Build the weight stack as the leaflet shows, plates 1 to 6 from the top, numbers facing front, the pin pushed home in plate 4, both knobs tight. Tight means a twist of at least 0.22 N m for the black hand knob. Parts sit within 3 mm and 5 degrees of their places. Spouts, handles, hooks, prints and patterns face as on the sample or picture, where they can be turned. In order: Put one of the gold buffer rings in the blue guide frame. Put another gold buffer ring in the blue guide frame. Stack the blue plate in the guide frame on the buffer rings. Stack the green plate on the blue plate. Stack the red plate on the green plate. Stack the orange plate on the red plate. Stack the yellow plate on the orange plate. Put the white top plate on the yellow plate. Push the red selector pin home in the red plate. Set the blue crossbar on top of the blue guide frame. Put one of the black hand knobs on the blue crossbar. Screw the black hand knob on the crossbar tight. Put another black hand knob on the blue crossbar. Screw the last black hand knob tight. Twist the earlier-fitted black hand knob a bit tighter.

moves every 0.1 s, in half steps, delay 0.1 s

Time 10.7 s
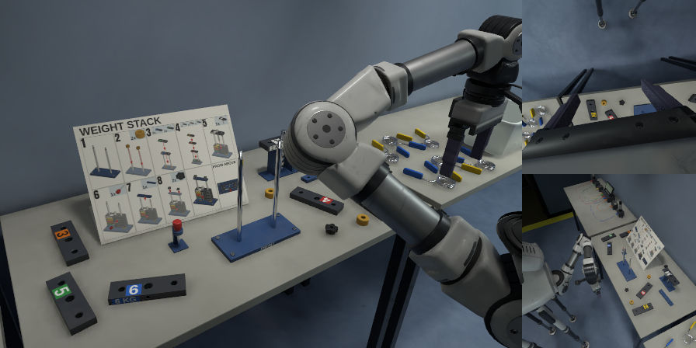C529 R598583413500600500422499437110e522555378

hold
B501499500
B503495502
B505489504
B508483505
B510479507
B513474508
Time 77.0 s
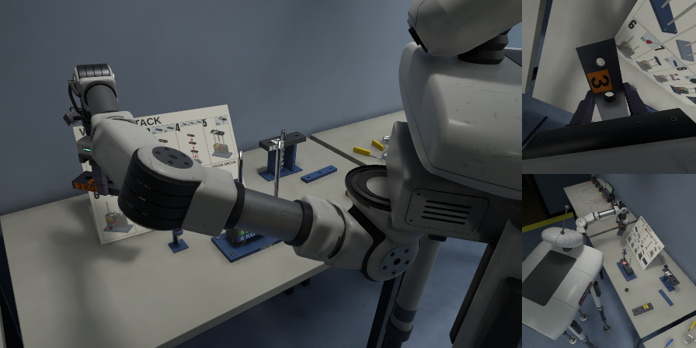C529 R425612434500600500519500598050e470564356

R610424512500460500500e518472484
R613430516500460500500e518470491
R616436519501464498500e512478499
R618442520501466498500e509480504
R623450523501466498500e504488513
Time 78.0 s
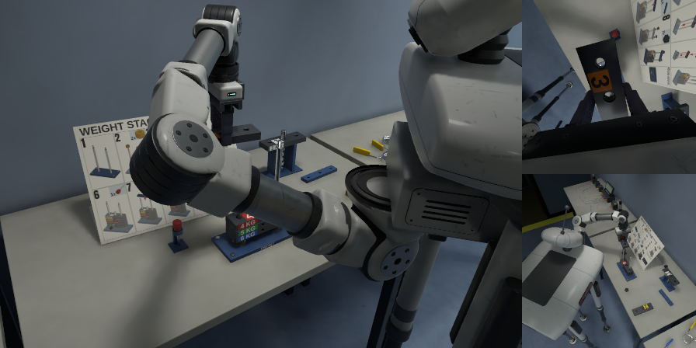C529 R485587442500600500455500589050e475553357

R606512513496484495500
R584512509495488495500e500490535
R549506505496494495500
hold
hold
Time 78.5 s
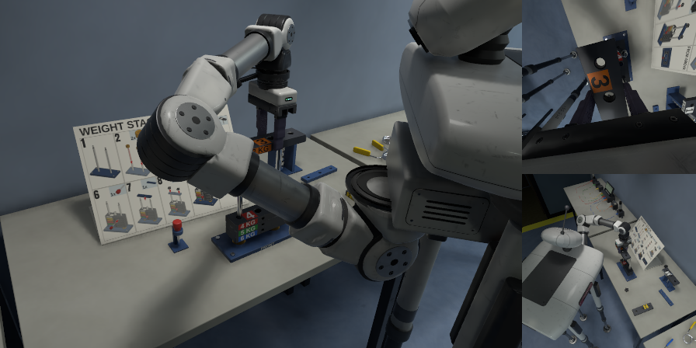C529 R509590445502600496444504582050e475551366

hold
hold
hold
R502492501
hold
hold
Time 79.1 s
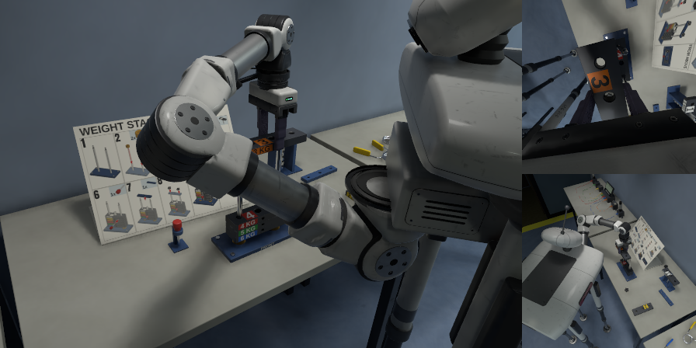C529 R509590445503600496444505582050e475552366

R502494499
hold
hold
R489496513
R479498527
R474500532498500501500
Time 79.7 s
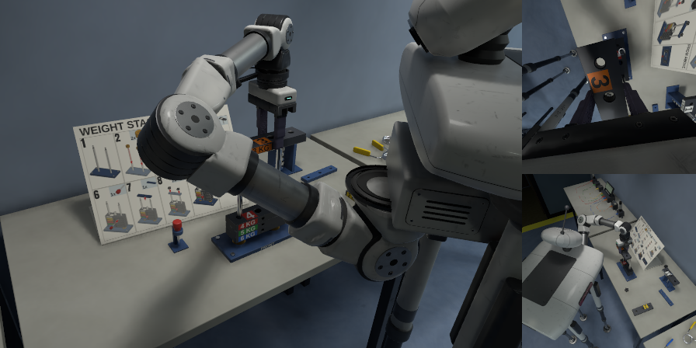C529 R508591447503600496444505582050e475551367

R475502530
R483504521
R493508512
R497514505
R500522500
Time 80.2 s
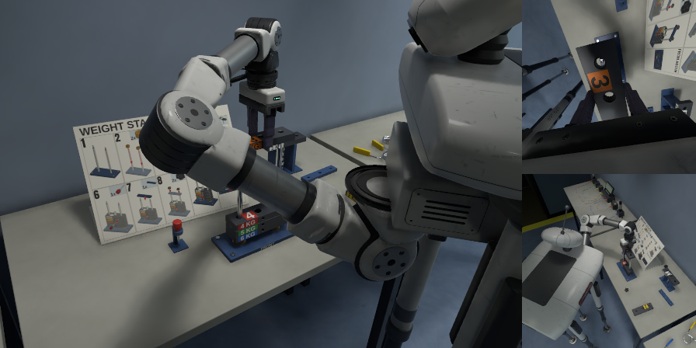C529 R503594453502600495444505582050e474552372

R499530498e489518499
R499538498
R500554500
R500570500
R500584500
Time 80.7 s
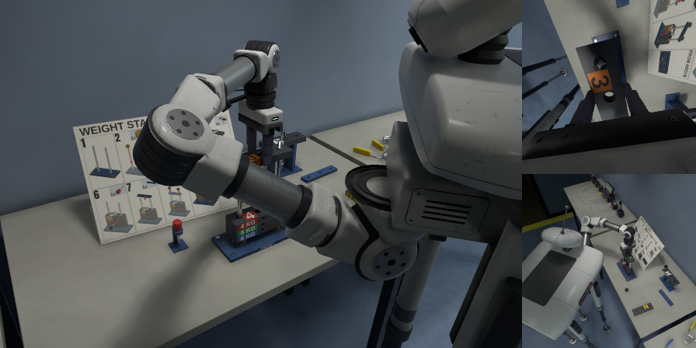C529 R503606453502600496444505582050e471557372

R500592500e483538505
R498594501501500502500e481542507
R498592501
R498578501
R498560501
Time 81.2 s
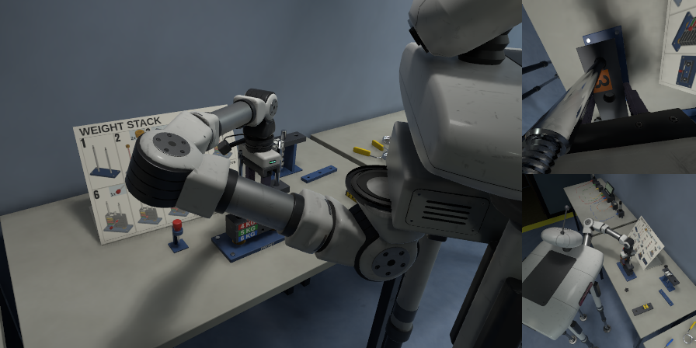C529 R503632453502600496444505582050e467566373

R498538501
R500520500
R500506500
hold
hold
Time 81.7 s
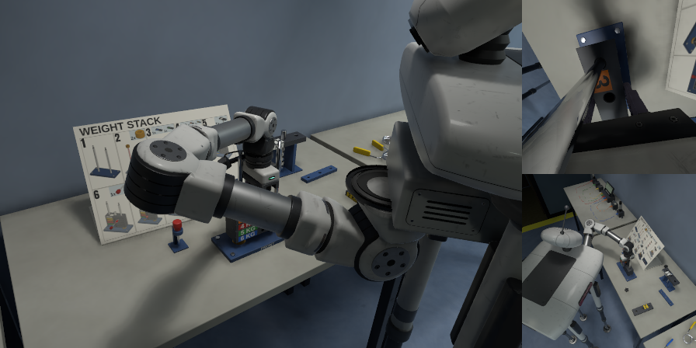C529 R503640453501600496444504583050e465570374

R500508500498500499518
hold
hold
hold
R500504500
hold
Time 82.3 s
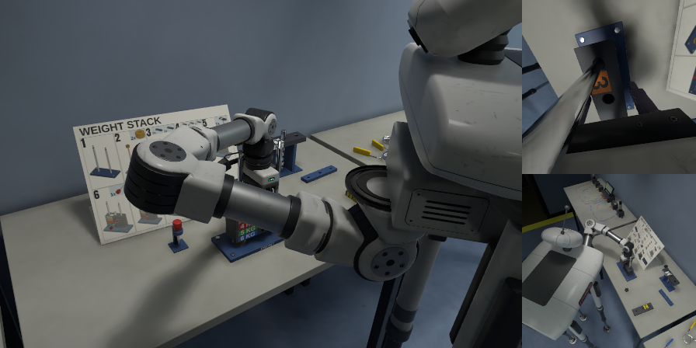C529 R503641453502600496444504582068e465570374

R500488500
R500472500
R500454500
R502440499
R508436491
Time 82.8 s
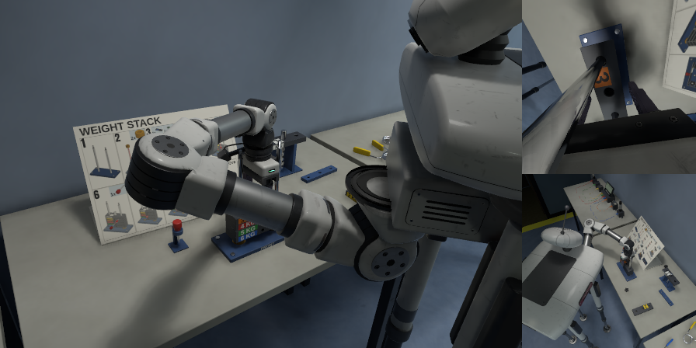C529 R503634453502600495444505582068e466568374

R518440476e510478476
R532450453e510482462
R546460435e510484449
R555470422
R557480417
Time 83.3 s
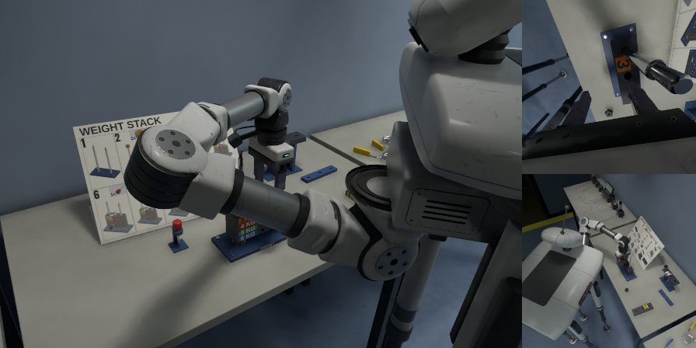C529 R511620442501600496444504582068e469562366

R555488422
R547496432
R534500453
R516502477
hold
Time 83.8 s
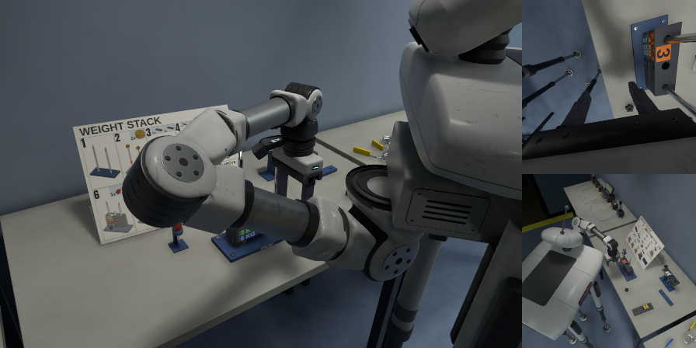C529 R522618425501600496443504582068e473560353

R500500500499500498500
hold
B497498498
B490494494
B479488488
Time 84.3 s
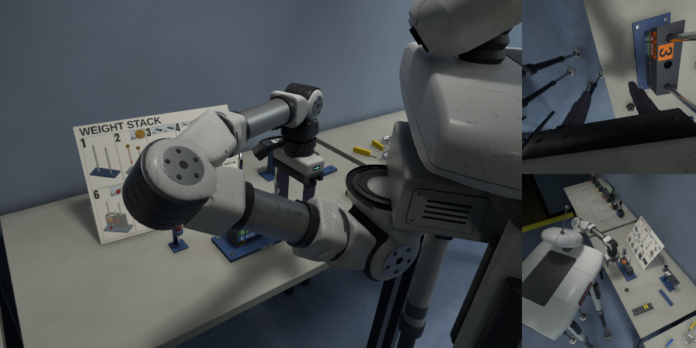C529 R523618426502600496444505583068e473560352

B468481481
B459475475
B452471471
B447469468
B444468466
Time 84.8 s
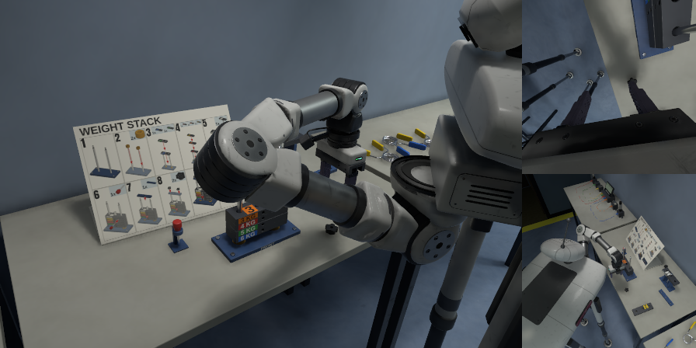C529 R551618439502600495451505587068e492560368

B444468466
B446468467
B450471470
B457475474
B465480479
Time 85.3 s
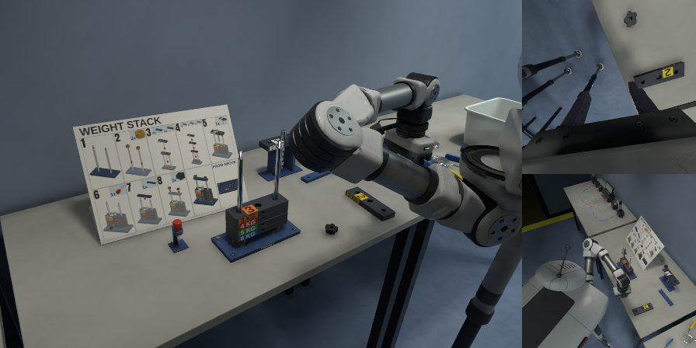C529 R593618454501600495462505592068e526560391

B475485485
B487491491
hold
hold
hold
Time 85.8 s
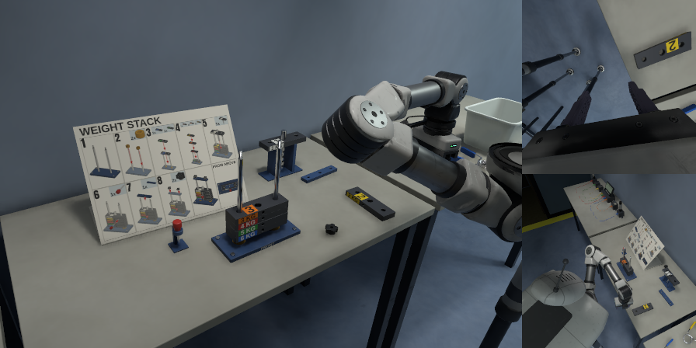C529 R606618458500600495465505594068e541560399

hold
hold
hold
hold
R490510519503516501504
R482520541505532501500
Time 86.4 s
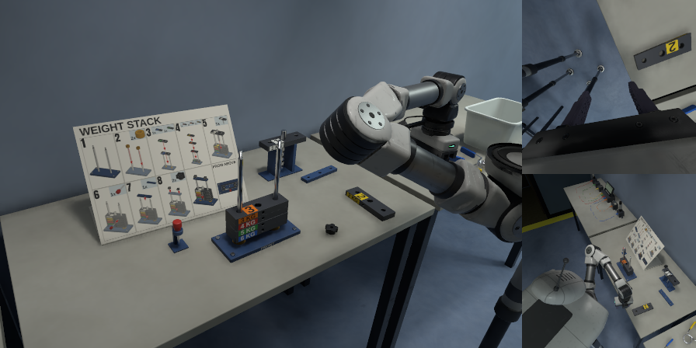C529 R606618458501600495465505594068e540560399

R475530556507544500500
R473536564507552500500
R474544566504560500500e482558552
R477548564500562500500e484560556
R479552563500562500500
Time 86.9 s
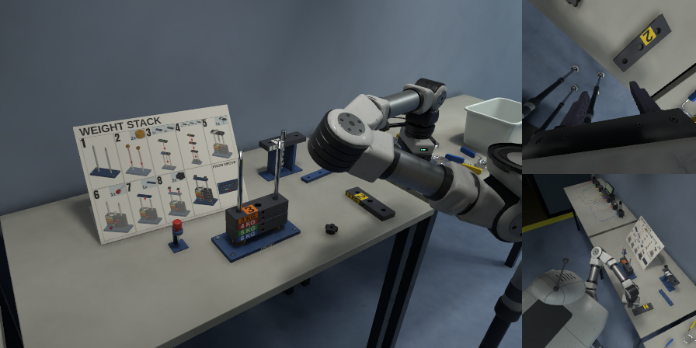C529 R600626472500600500506500600072e536571409

R481554559501562502500
R482556557501564502500
R481556555503564501500
R478556550502560499500
R478552545500558500500
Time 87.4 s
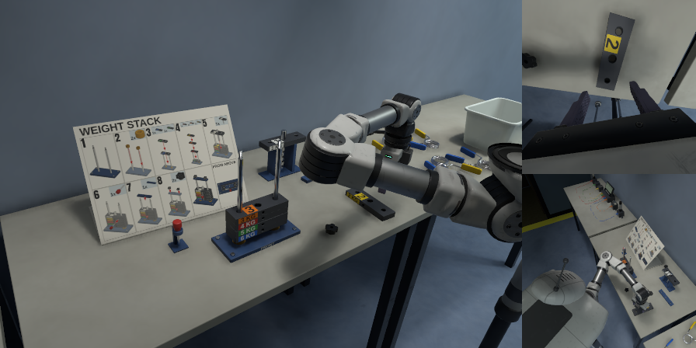C529 R595641487500600500560500580072e534584421

R476544539501550502500
R480536530501540502500
R486520515501524502500
hold
hold
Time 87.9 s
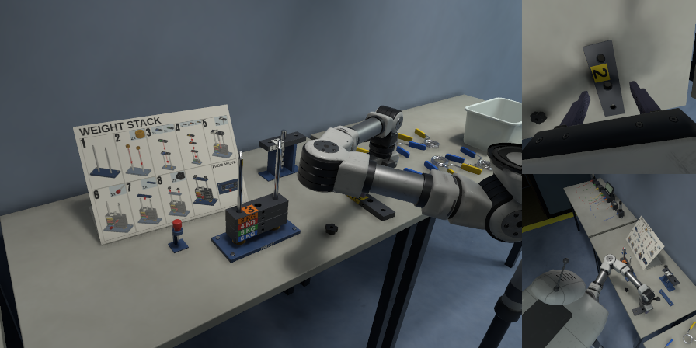C529 R590651496500600499586500550072e535591426

hold
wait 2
R498500501
R497500499
hold
hold
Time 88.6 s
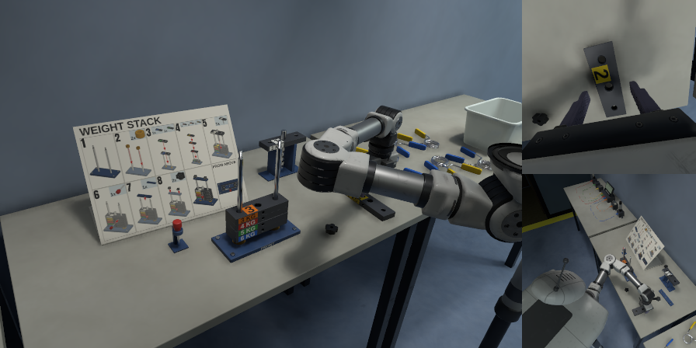C529 R590651496500600500587500550072e534591425

hold
R500514500501500497500
R499528498
R499538498
R499538498e496530498
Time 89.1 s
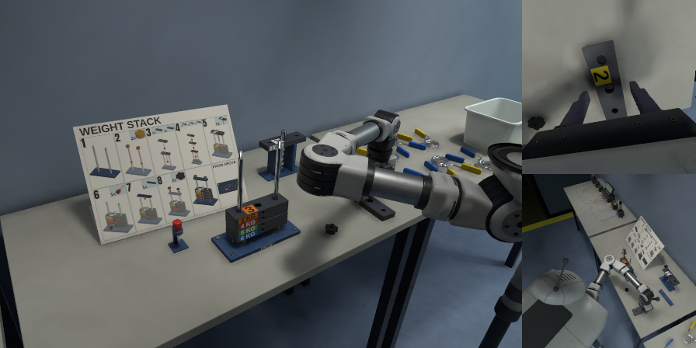C529 R590656496501600500587499550072e534594424

R501532497e499524498
R499524498500500500460
R500514500500500500460
R499500503502500499460
hold
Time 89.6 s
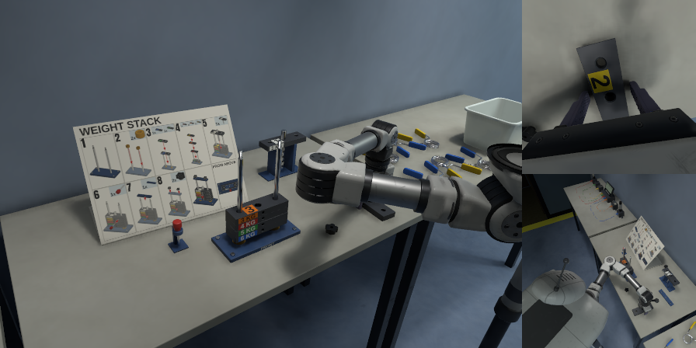C529 R590661496501600500587499550072e534597424

R500500500500500500460
R500500500500500500460
R500500500500500500490
R500500500500500500490
R499498498500500500490
R497480495500498500500
R491456492500494500500
